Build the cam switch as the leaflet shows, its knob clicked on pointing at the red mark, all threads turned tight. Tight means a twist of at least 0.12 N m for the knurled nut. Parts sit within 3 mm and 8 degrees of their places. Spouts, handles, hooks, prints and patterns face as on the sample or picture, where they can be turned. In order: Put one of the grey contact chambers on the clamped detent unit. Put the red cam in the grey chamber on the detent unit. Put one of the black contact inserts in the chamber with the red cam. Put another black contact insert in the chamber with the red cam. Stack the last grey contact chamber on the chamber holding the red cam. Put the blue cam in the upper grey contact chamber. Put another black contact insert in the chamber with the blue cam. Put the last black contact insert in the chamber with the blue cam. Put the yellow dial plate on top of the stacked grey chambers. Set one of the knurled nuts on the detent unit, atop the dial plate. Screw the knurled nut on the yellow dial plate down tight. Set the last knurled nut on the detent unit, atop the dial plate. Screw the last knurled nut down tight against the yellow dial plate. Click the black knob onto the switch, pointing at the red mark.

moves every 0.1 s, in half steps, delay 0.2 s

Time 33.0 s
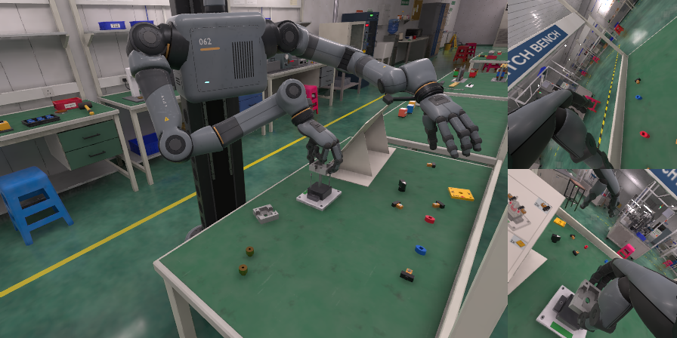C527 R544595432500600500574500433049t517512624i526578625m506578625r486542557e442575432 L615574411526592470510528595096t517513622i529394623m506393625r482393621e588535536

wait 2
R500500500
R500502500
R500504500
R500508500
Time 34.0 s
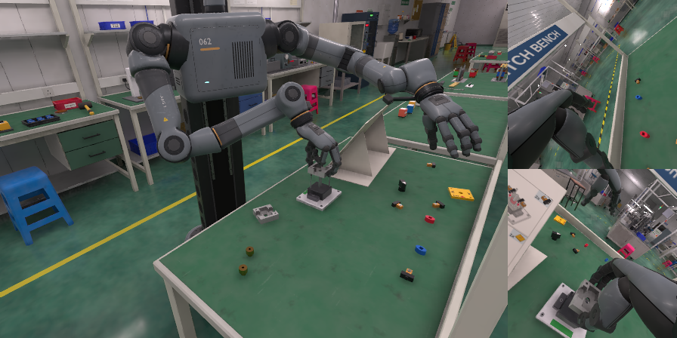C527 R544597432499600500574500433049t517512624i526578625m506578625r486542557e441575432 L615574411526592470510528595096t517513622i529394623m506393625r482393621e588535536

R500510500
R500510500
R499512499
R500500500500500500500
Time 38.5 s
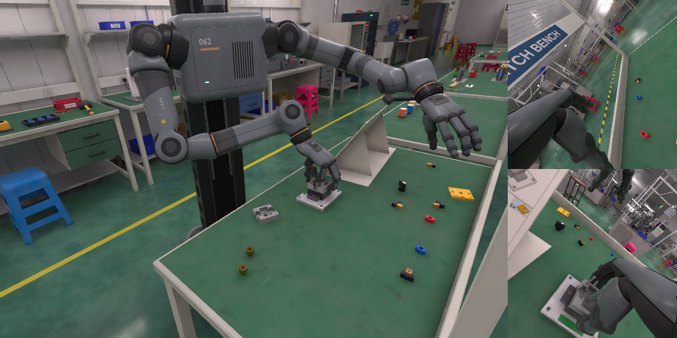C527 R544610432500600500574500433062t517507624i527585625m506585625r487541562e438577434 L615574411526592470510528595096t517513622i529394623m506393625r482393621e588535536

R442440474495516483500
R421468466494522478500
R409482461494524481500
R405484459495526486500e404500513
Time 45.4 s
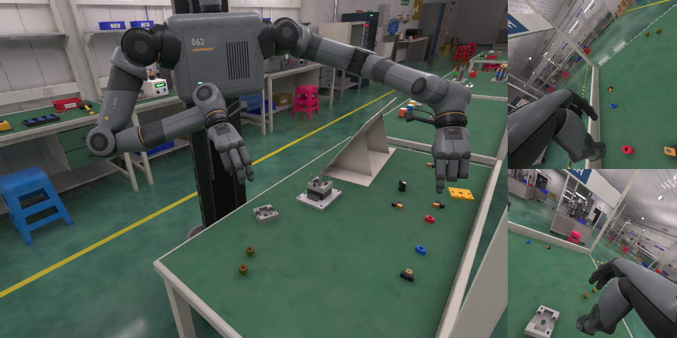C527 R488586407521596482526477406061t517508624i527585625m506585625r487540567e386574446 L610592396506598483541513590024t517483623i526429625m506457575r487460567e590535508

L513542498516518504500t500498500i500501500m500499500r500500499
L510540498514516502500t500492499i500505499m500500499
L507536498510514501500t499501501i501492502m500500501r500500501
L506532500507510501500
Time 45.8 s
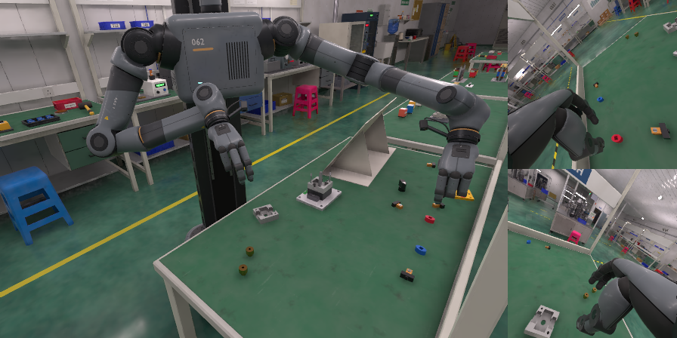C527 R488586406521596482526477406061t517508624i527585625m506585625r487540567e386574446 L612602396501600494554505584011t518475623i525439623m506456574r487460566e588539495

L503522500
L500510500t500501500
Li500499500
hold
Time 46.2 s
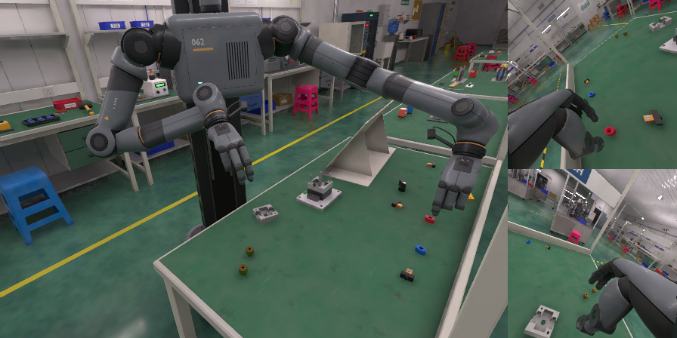C527 R488586406521596482526477406061t517508624i527585625m506585625r487540567e386574446 L613609396499600500560501580015t517476624i525432625m506456575r487460567e585541486

hold
L489520503500496500500
L479536505500490500500
L483532503
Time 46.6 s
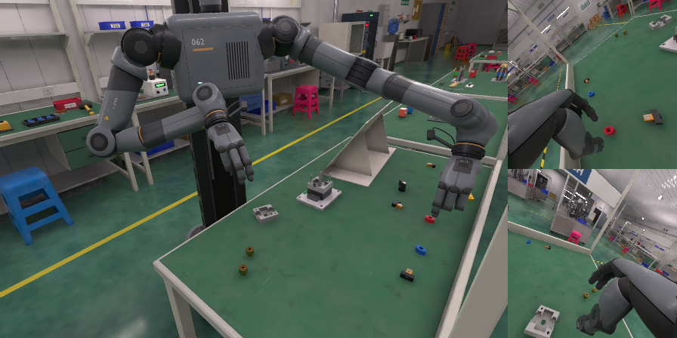C527 R488586406521596482526477406061t517508624i527585625m506585625r487540567e386574446 L613610396499600500560501580016t517476623i526431625m506456575r487460567e585541487

L496518502
L500512500
L500508500
L500504500
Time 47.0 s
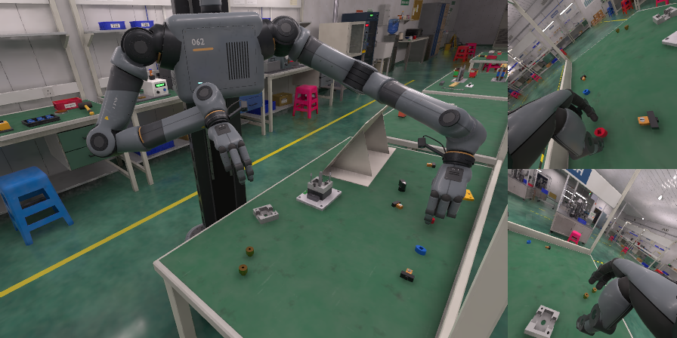C527 R488585407521596482526477406061t517508624i527585625m506585625r487540567e386574446 L611616397499600500556501583016t517476623i526431625m506456575r487460567e584544489

hold
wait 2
L500502500
L500506500
L500510500
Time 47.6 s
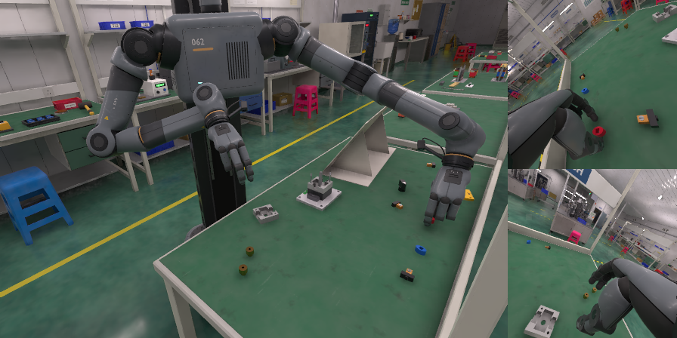C527 R488586406521596482526477406061t517508624i527585625m506585625r487540567e386574446 L610617397499600500556501583016t517476623i526431625m506456575r487460567e584545488

L500500500
hold
hold
hold
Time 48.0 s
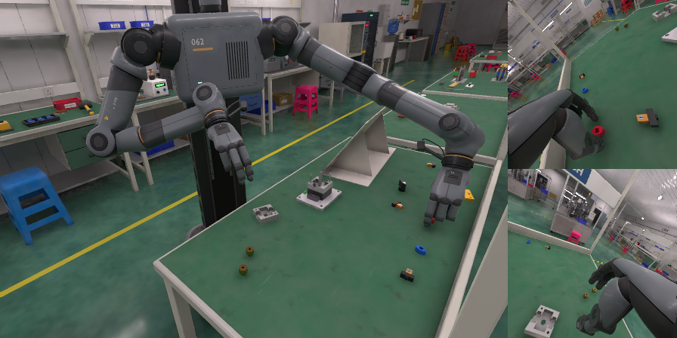C527 R488585407521596482526477406061t517508624i527585625m506585625r487540567e386574446 L610618397500600500556500583016t517477623i526431625m506456575r487460567e584545488

hold
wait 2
L500500503
L500500506
L500500506
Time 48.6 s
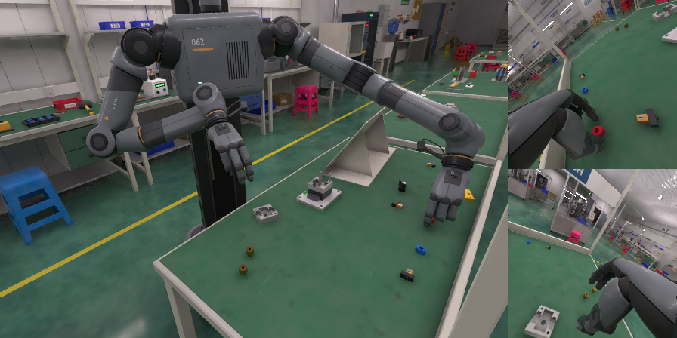C527 R488586406521596482526477406061t517508624i527585625m506585625r487540567e386574446 L611618397500600500556501583016t517477623i526431625m506456575r487460567e584545488

L500502503
hold
hold
Lt500496500i500505500
hold
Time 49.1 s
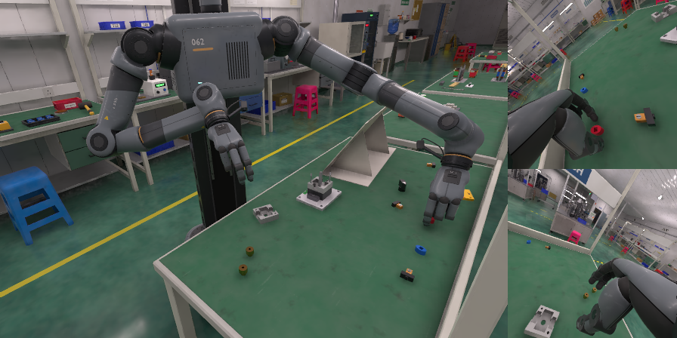C527 R488586406521596482526477406061t517508624i527585625m506585625r487540567e386574446 L611618398500600500556501583016t517476623i526431625m506456575r487460567e584545489

Lt500495500
Lt500496500i500505500
Lt500496500i500505500
Lt500496500i500505500
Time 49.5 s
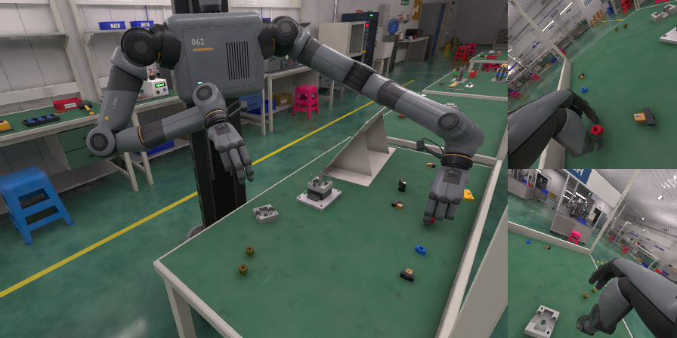C527 R488586407521596482526477406061t517508624i527585625m506585625r487540567e386574446 L611618398500600500556500583011t517474623i525435625m506456575r487460567e584545489

Lt500495500i500505500
Lt500495500i500505500
Lt500495500i499505500
Lt500497499i500503499
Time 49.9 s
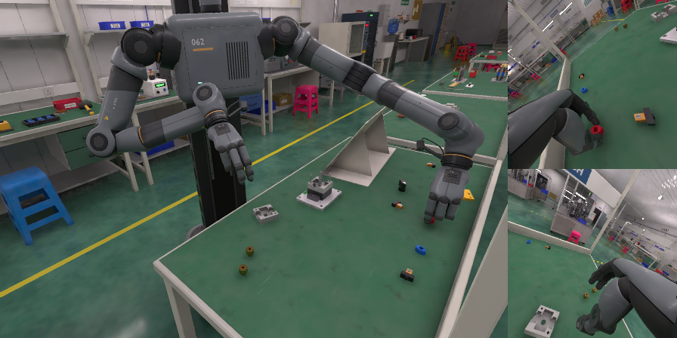C527 R488586407521596482526477406061t517508624i527585625m506585625r487540567e386574446 L611618398500600500556500583005t517471624i525441625m506456575r487460567e584545489

L500504500t501493498i500506497m500500498r500500498
Lt501489497i499509496m500500497r500500497
hold
Li499509497m500500497r500500497
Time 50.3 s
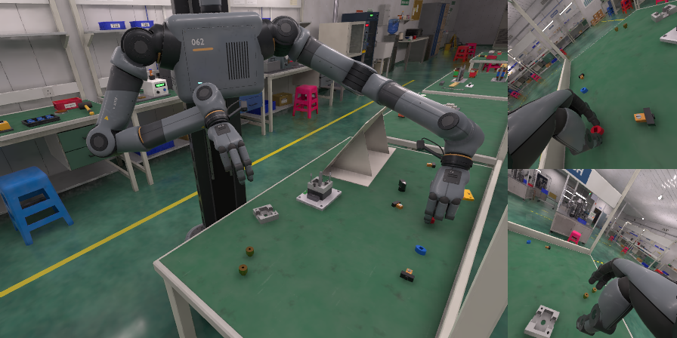C527 R488586406521596482526477406061t517508624i527585625m506585625r487540567e386574446 L611618398500600500556500583003t517469624i524443625m506456574r487460566e584545489

Lt502490497m500500497r500500497
Lm500500497
Lm500500497r500500497
L496492502500502500500
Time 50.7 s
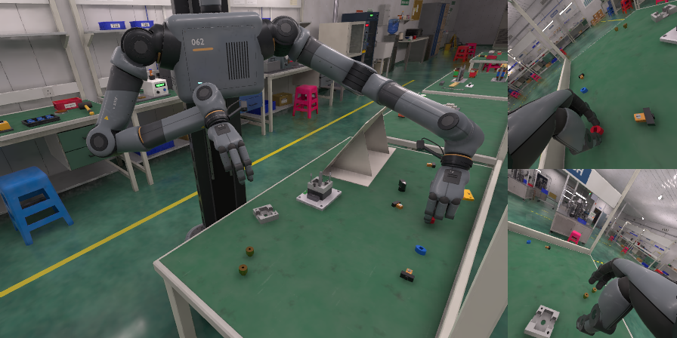C527 R488586407521596482526477406061t517508624i527585625m506585625r487540567e386574446 L611618398500600500556500583002t516468623i524443625m506456570r487460562e584545489

L490474505500504497500m500500497r500500497
L478462512496512493500
L458466521490522490500m500500497r500499498
L446476529487528488500
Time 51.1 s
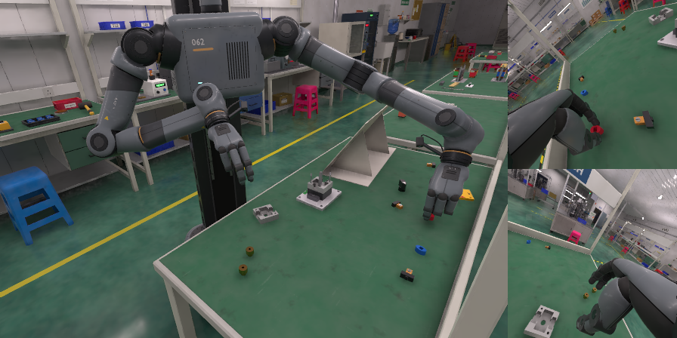C527 R488586406521596482526477406061t517508624i527585625m506585625r487540567e386574446 L609614398501600499559500581002t516468623i524443625m506456567r487460559e585544491

L444480530487530488500
L442482530488530489500m500499498r500499499
L442480530490532490500
L440476532494534495500
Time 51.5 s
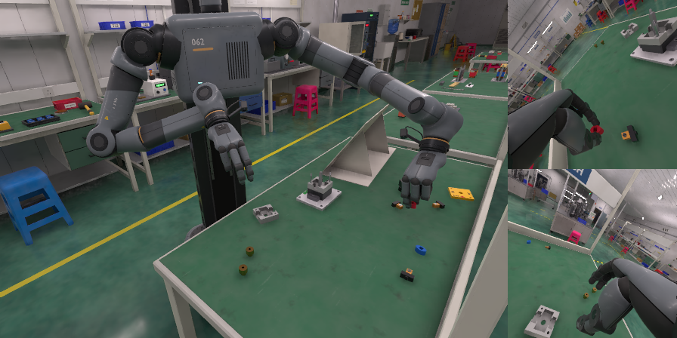C527 R488586406521596482526477406061t517508624i527585625m506585625r487540567e386574446 L598609404510599489574500567002t516468623i524443625m506456565r487459557e588542504

L437472532500534497500
L437472532503534500500
L437472532506534500500e509476508
L436472530506534500500
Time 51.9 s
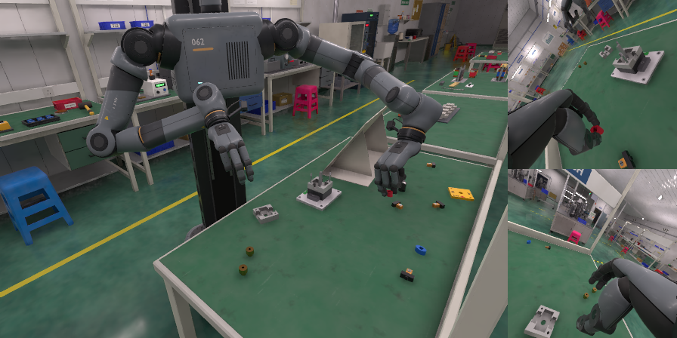C527 R488586406521596482526477406061t517508624i527585625m506585625r487540567e386574446 L586604410511598483587498549002t516468623i524443625m506455563r487458557e589538513

L437470529506534497500
L439470530506534497500
L437472532506534500500
L439476530507534501500
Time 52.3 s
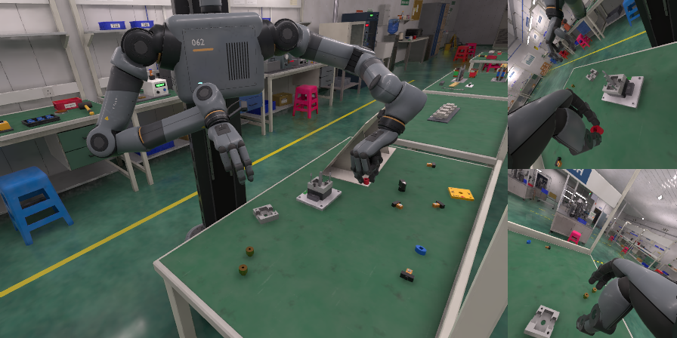C527 R488586406521596482526477406061t517508624i527585625m506585625r487540567e386574446 L570597418509598484598495521002t516468623i524443625m506455563r487458557e590534514

L440480529510534501500
L440486526513532504500
L443490526514532505500
L447492524514530505500
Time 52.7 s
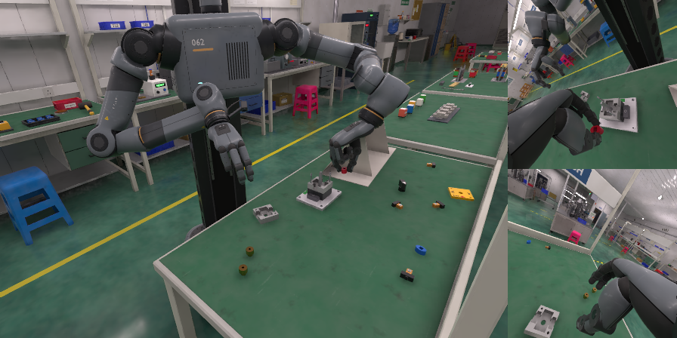C527 R488585406521596482526477406061t517508624i527585625m506585625r487540567e386574446 L558592424506599487600494498002t516468623i524443625m506455563r487458557e591532513

L451494523516528504500t503491498i499510496r500499500
L460502517511522502500
L473514511507514501500
L488516507
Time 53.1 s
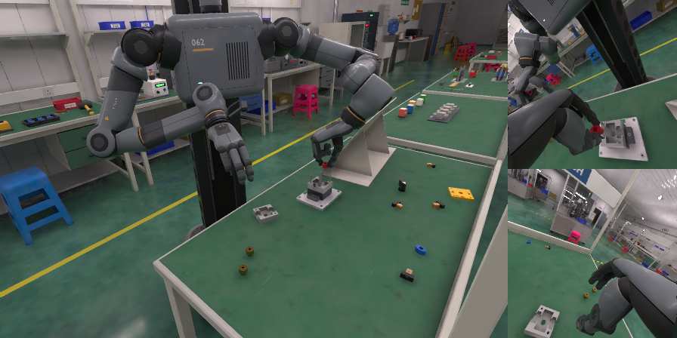C527 R488586406521596482526477406061t517508624i527585625m506585625r487540567e386574446 L546591430501600497597499475002t516468623i524443625m506455563r486458557e591535506

L496508502501502501500
hold
hold
hold
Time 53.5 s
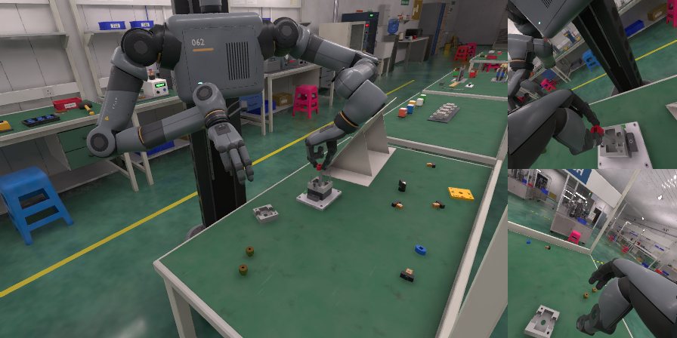C527 R488585406521596482526477406061t517508624i527585625m506585625r487540567e386574446 L542593432500600501595501468003t516469624i524443625m506455563r486457557e590538504

L507502501501500499500
L513504501503502500500
L508504500
L503502500
hold
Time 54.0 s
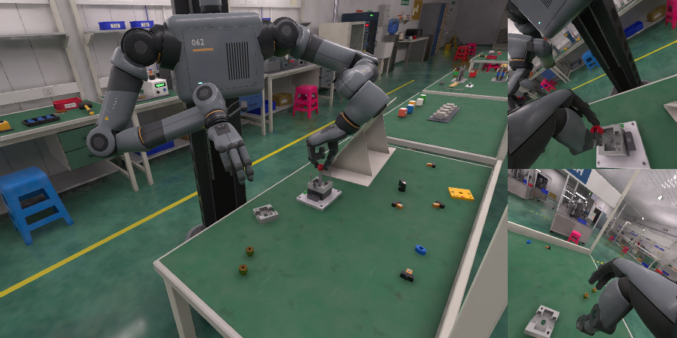C527 R488586406521596482526477406061t517508624i527585625m506585625r487540567e386574446 L544594432500600502595501468003t516469624i524443625m506455563r486457557e590538504

hold
hold
L500502500500504500500
L500504500
L500508500
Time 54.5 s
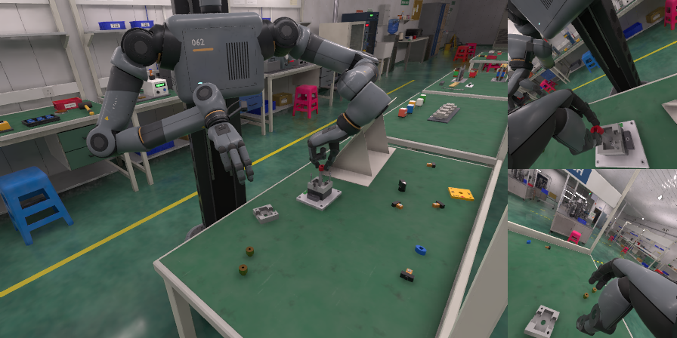C527 R488586406521596482526477406061t517508624i527585625m506585625r487540567e386574446 L544594432500600502594501467003t516469624i524443625m506455563r486457557e590538503

L500510500
L500512500
L499512501
L500500500
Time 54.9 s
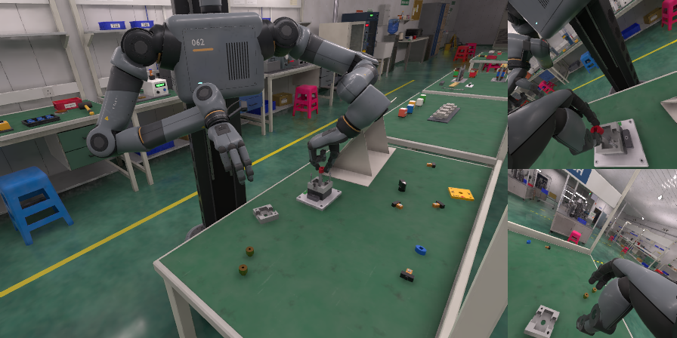C527 R488586406521596482526477406061t517508624i527585625m506585625r487540567e386574446 L544596432500600502594501466003t516469624i524443625m506455563r486457557e589539503

hold
hold
hold
hold
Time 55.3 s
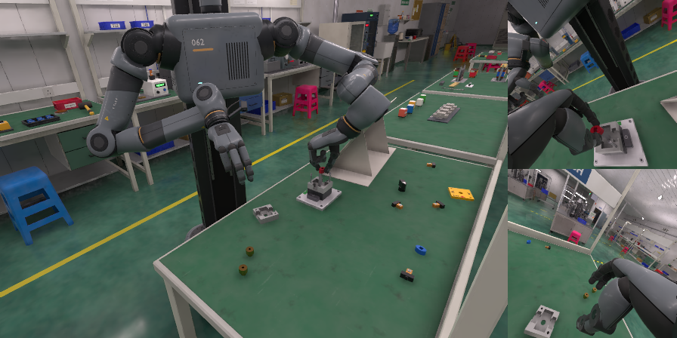C527 R488586406521596482526477406061t517508624i527585625m506585625r487540567e386574446 L544596432500600502594501466003t516469624i524444624m506455563r486457557e589539503

hold
hold
L499502501500496500500
L500502503500488500500
L501502501500486500500t503489497i499508497
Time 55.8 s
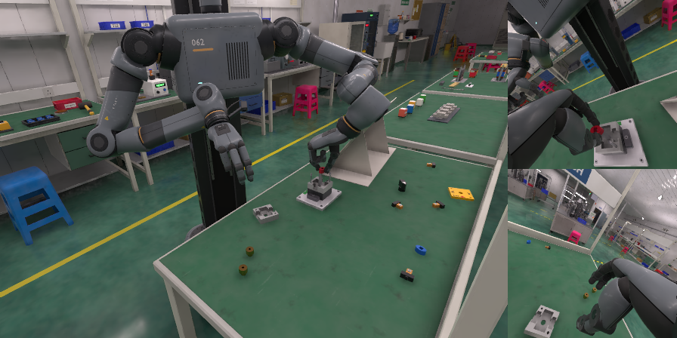C527 R488586406521596482526477406061t517508624i527585625m506585625r487540567e386574446 L544596432500600502594501466003t516469624i524444624m506455563r486457557e589539503

L499502501500488500500
hold
L499504499500502500500
L500504497499510501500
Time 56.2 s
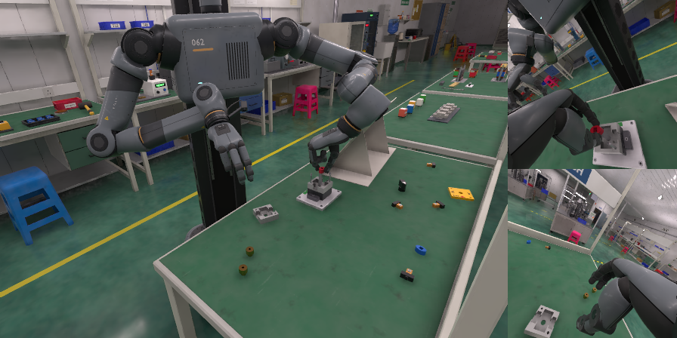C527 R488586406521596482526477406061t517508624i527585625m506585625r487540567e386574446 L544596432500600502596501473003t516469624i524444624m506455563r486457557e589538505

L503502497500516500500
L503500500500520500500
L500502503500520500500
L500504503500516500500
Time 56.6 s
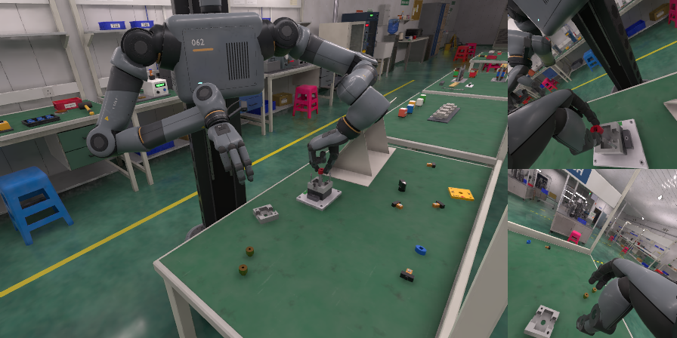C527 R488586406521596482526477406061t517508624i527585625m506585625r487540567e386574446 L544597432499600502595501468002t517468623i524443625m506455563r486457557e589539504

L499504501500512500500
L499502499500504500500
L500502497500496500500
L501504499500490500500
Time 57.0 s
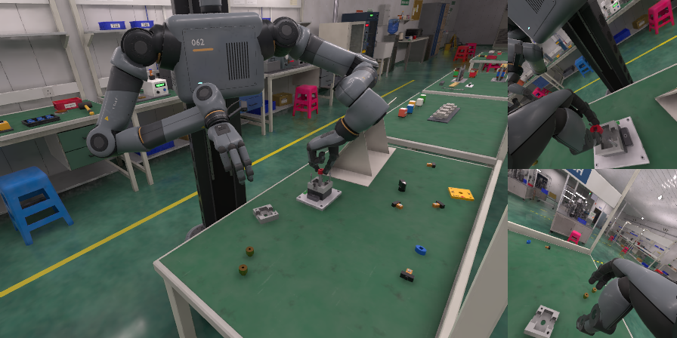C527 R488586406521596482526477406061t517508624i527585625m506585625r487540567e386574446 L544597432499600502590501457002t517468623i524442625m506455563r486457557e589540501

L501502501500484500500
L501502501500486500500
hold
hold
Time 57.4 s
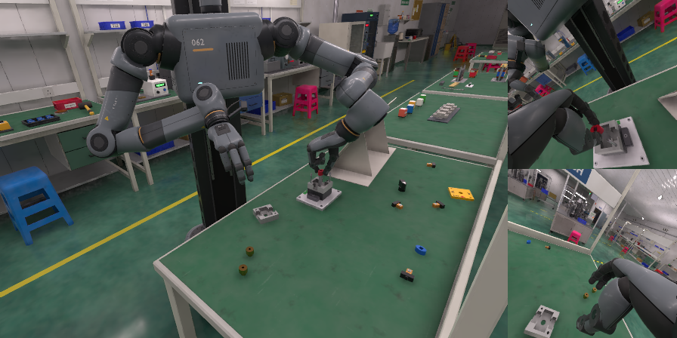C527 R488586406521596482526477406061t517508624i527585625m506585625r487540567e386574446 L544598432499600502593501463002t517468623i524442625m506455563r486457557e589540502

hold
hold
hold
L501504501
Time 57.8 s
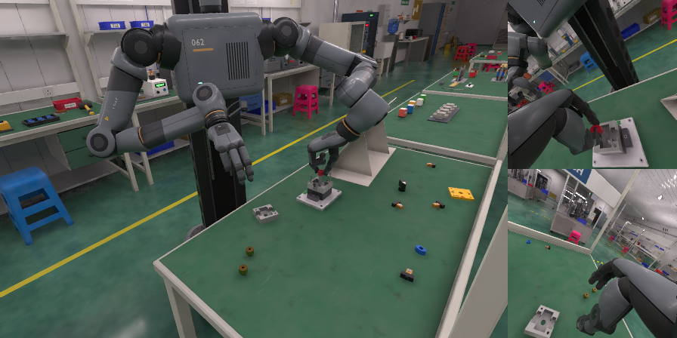C527 R488586406521596482526477406061t517508624i527585625m506585625r487540567e386574446 L544598432499600502594502465002t517468623i524442625m506455563r486457557e589540503

L500508500
L500512500
L501512501
L501510501
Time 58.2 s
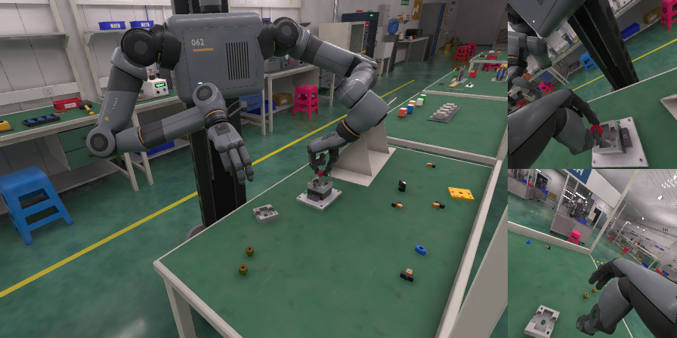C527 R488586406521596482526477406061t517508624i527585625m506585625r487540567e386574446 L544599432499600502594502465002t517468623i524442625m506455563r486457557e589540503

L500510503
L500512503
L500512500
L500512500
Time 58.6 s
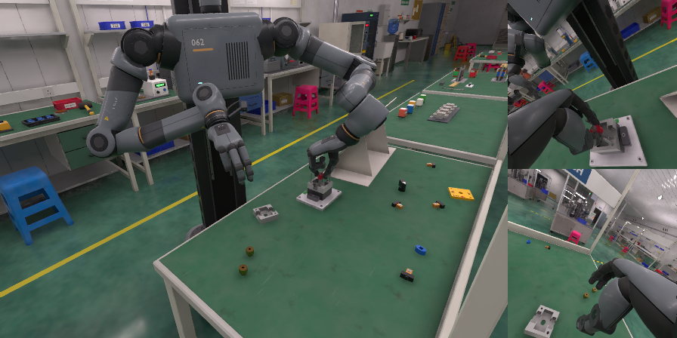C527 R488586406521596482526477406061t517508624i527585625m506585625r487540567e386574446 L544601432499600502594502465002t517468623i524442625m506455563r486457557e588541503

L501512501
hold
hold
hold
